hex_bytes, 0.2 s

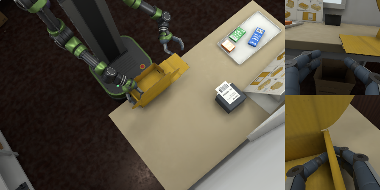R -236 1484 440, 38 56 -74, -88 -3 -48, 3, tips 0 -15 143, 12 5 146, -12 7 147. L 3 1530 784, 61 18 -77, -79 0 -62, 49, tips 0 34 145, 12 -32 147, -12 -33 146. Base. Camera 2334, -13 94 31, 99 14 0

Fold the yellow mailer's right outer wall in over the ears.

800800800800800800FFA80080080080080080080080080083885388681C8017FB9C0800800800800800800800800800800800800
